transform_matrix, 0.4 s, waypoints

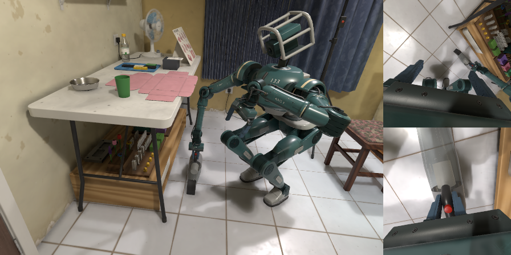R 315 -371 145, 1 0 -100, 82 -57 1, 25. L 424 152 687, 17 -27 -95, -4 -96 26, 110. Base. Camera 1035 858 1153, -43 -78 -47, -89 46 4
right matrix: 0.569 0.822 0.008 0.315 0.822 -0.569 -0.003 -0.371 0.002 0.008 -1.000 0.145; gripper: 0.025
left matrix: 0.985 -0.045 0.169 0.424 0.002 -0.964 -0.265 0.152 0.175 0.262 -0.949 0.687; gripper: 0.110
base: 0.000 0.000 0.000

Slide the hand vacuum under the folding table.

right matrix: 0.570 0.822 0.018 0.362 0.822 -0.570 0.000 -0.394 0.010 0.015 -1.000 0.147; gripper: 0.000
left matrix: 0.985 -0.045 0.169 0.424 0.002 -0.964 -0.266 0.153 0.175 0.262 -0.949 0.687
